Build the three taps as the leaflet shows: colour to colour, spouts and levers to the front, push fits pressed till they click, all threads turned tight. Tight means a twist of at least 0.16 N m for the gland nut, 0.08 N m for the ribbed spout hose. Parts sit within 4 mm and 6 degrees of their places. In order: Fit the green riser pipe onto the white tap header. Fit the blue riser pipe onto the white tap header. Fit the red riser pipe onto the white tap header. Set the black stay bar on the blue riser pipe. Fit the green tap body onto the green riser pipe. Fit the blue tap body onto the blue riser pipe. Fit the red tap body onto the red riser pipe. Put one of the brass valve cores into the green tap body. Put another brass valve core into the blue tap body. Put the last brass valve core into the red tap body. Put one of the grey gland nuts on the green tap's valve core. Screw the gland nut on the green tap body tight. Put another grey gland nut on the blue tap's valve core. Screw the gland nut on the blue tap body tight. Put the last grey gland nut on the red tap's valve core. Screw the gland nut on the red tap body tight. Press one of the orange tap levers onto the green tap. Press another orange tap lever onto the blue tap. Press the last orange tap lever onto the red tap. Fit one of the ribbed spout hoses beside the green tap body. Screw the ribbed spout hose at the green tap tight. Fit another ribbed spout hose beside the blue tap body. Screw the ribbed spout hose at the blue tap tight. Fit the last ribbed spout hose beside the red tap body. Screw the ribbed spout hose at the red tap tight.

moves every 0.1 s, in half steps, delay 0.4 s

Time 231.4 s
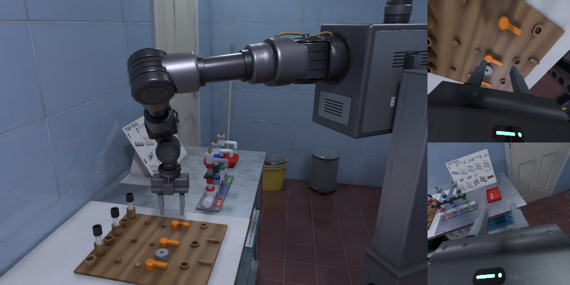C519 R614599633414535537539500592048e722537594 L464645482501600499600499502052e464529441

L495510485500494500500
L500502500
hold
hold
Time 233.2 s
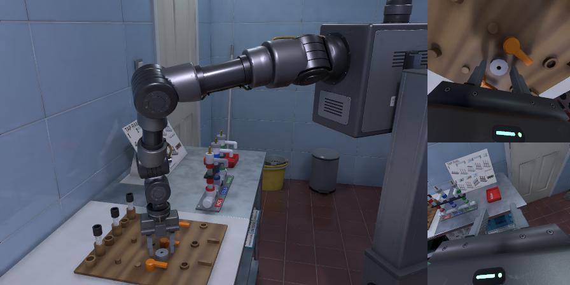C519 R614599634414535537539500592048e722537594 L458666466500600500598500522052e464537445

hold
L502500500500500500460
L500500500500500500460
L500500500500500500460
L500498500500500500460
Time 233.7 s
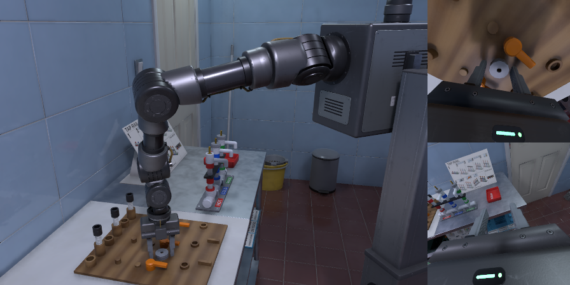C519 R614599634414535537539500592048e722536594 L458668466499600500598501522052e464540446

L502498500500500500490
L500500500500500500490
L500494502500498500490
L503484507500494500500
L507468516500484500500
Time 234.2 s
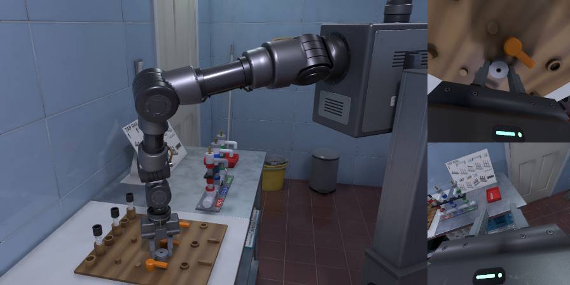C519 R614599633414535537539500592048e722536594 L458668466499600500598500522039e464540446

L511452525500472500500
L518436539500458500500
L523420554500444500500
L529410566500432498500
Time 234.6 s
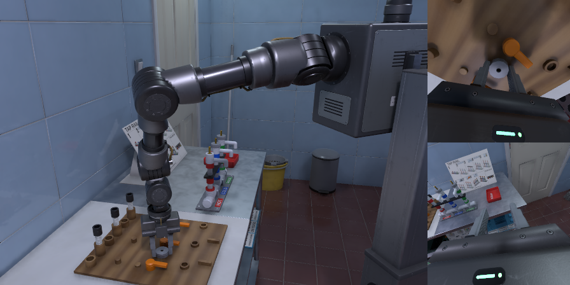C519 R614599634414535537539500592048e722536594 L458667467500600500597500524039e464539445

L533404575500422498500
L536402581498416500500
L535402583498412500500
L535404585498412500500
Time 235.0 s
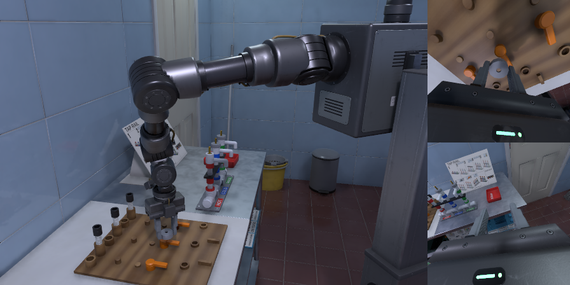C519 R614599633414534537539500592048e722536594 L462653475499600500585501553039e465533440

L537404586500410498500
L538410588500410500500
L538414588498408500500e486488575
L540422589498408498500e488484585
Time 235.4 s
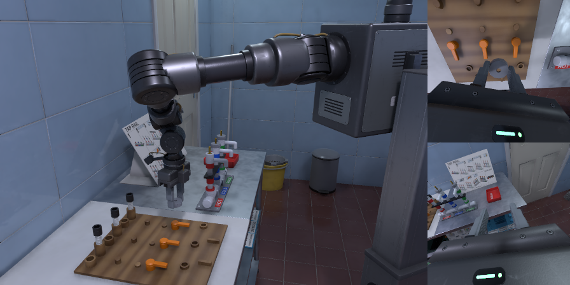C519 R614599633414534537539500592048e722537594 L468634491499600500543500590039e464529441

L540430590498406498500e490470594
Re500500500 L542444589498406498500e496460602
L540454589500406500500e504444603
L538466588500406500500e510438605
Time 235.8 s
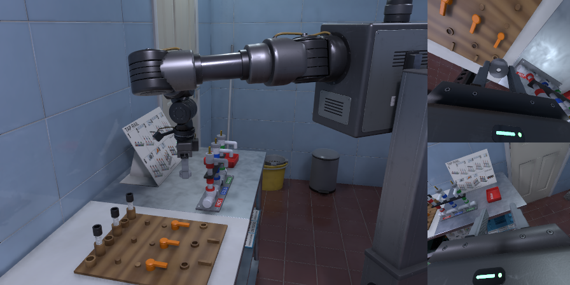C519 R614599633414534537539500592048e722536594 L476616507500600500484500599039e462528451

L538476588500406500500e518438606
L537488586500408500500e522462599
L535498583500412500500e523484591
L533512575500420498500
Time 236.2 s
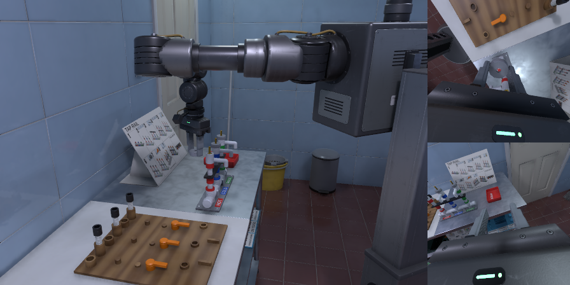C519 R614599634414534537539500592048e722536594 L483606525500600500428500570039e461520470

L526516561500432500500
L521518545502448500500
L513516534502464500500
L508512518502478500500
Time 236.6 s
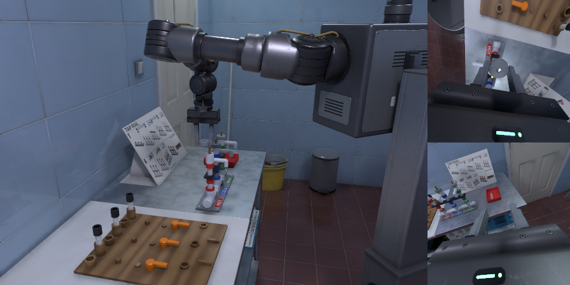C519 R614599634414535537539500592048e722537594 L490604542500600499401500516039e465512490

L504506509
hold
hold
hold
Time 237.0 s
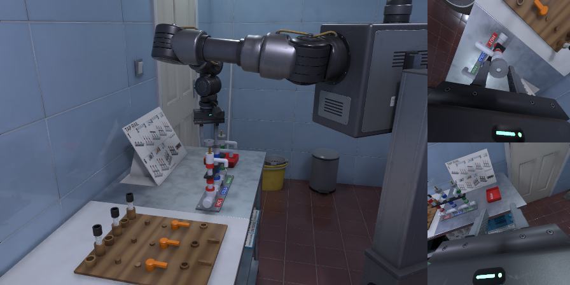C519 R614599634414535537539500592048e722537594 L494607550500600500401500486039e468514500

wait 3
L500502500
L500506500
L500512500498500500500
L500512500
L500512500
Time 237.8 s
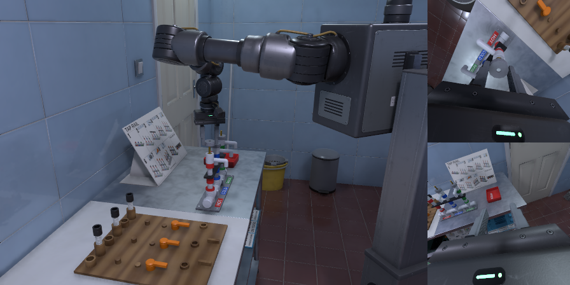C519 R614599634414535537539500592048e722537594 L494608551500600500402500482039e469515501

L500512498
L500514498
L500512498
L500512500
